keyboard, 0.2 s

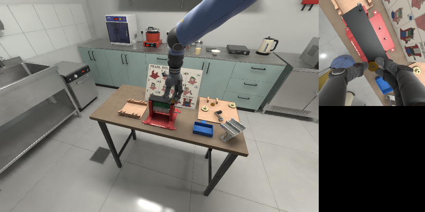R 77 458 623, -1 100 0, 75 0 66, 16, tips 0 -20 176, 15 18 178, -15 20 178. Base. Head 2 39. Camera 650, 0 63 77, 100 0 0

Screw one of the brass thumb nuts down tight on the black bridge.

> e16 x14
